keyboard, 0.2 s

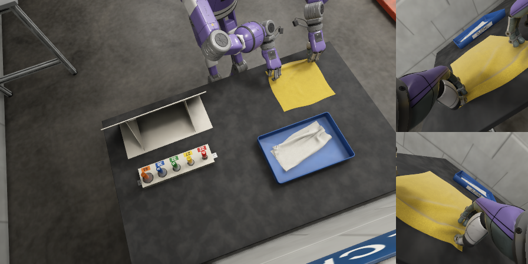R 266 1074 734, 4 99 -12, 29 -12 -95, 29, tips 16 26 124, 24 70 125, 6 70 126, -10 40 66. L 457 1078 817, 2 100 -7, -30 7 95, 0, tips 16 -42 122, 23 -57 125, 7 -54 124, -10 -43 56. Base. Camera 1092, -9 92 38, 100 10 0

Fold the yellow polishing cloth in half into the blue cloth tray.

R> a1 w1 x1 thumb -2 0 -1 middle 0 -1 0
